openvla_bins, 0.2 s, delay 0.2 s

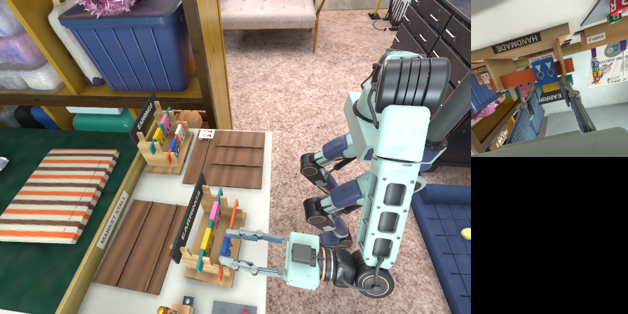R -7 203 520, -97 -9 23, -21 77 -60, 47. Base. Camera 642, -7 -63 -77

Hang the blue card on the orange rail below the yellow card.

128 129 130 128 128 128 83 128 128 128
